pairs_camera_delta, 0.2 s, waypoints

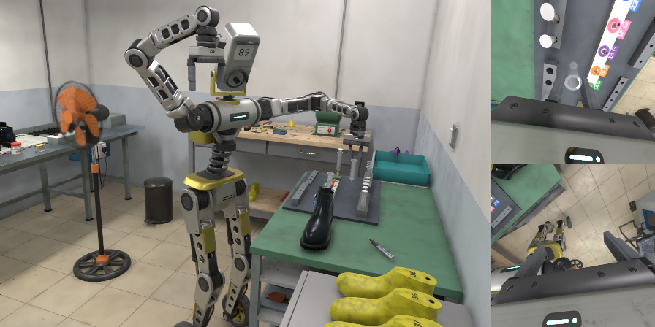R -125 -251 1216, -4 96 28, -67 19 -72, 110. L 489 -15 1693, -3 96 28, -94 -12 33, 30. Base. Camera 624, 4 -96 -28

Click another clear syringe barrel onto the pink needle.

R: position x=+0 y=+0 z=+0 | L: position x=-45 y=+6 z=-29 rotation rx=-0.2 ry=+0.0 rz=+0.3 grip=-9
